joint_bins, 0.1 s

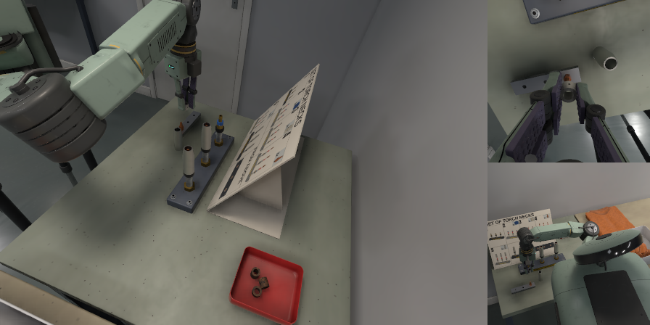R joints 17 106 -69 118 -65 99 -71, 495 279 128, -1 0 -100, -5 -100 0, 16. Torso joints 618. Base. Camera 899 -192 526, -26 65 -71, 86 49 14

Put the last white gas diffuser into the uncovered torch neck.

126 129 130 114 128 135 111 24 128 128 128 128
